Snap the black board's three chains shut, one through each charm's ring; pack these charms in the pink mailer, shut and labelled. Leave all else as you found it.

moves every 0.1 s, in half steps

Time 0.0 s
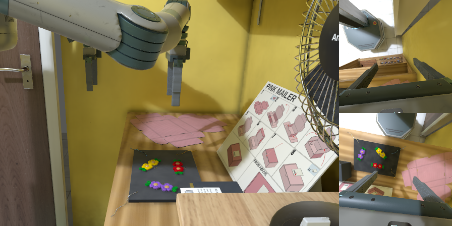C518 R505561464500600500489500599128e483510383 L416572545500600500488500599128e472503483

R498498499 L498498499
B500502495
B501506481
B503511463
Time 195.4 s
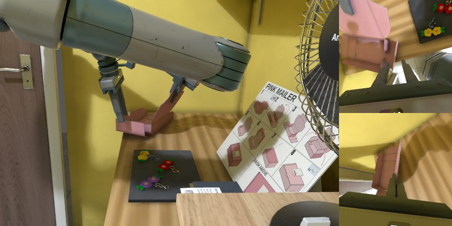C518 R504575513475580554582547468002e527522392 L458589493520597516501516401044e366499502

L418514535481412507500
L423532530485412510500e476520509
L431542528488416509500
L454534519491440506500
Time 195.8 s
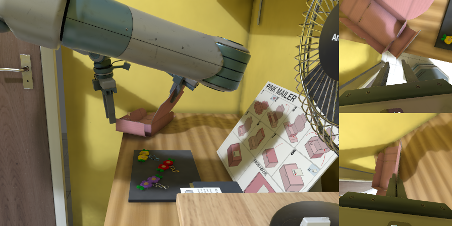C518 R504575513475580554582547468002e527522392 L447593498509599514543509410044e361501504

L474520508495468504500
hold
hold
L497498501
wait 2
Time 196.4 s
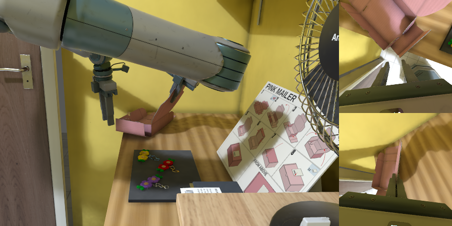C518 R504575513475580554582548468002e527522392 L444596499505599513555508417044e360503504

R498506499 L498498499
L498500496
L498514499
R498504499 L499532502
L500544504
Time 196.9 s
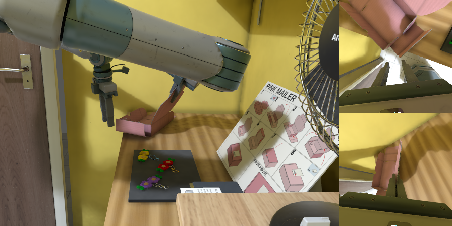C518 R504575513474580554582548468002e527522392 L444598499505599513555508417044e361505504

R498504499 L500548504
L501550503
L501546505
L504524512
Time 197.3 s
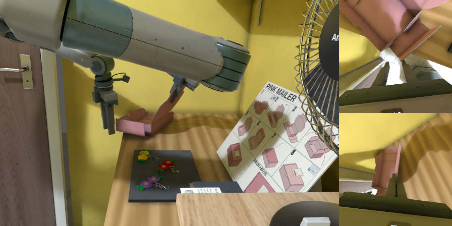C518 R504575513474580554582548468002e527522392 L444607500505599513555508417044e362510502

L506500520
L507478523
L507468523
L506464525
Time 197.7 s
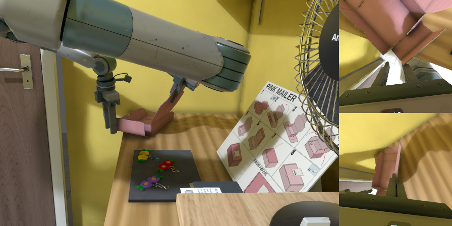C518 R505575513474580554582548468002e527522391 L446606503505599513555508417044e362510502

L511466528
L518476528
L528486524
L536494510
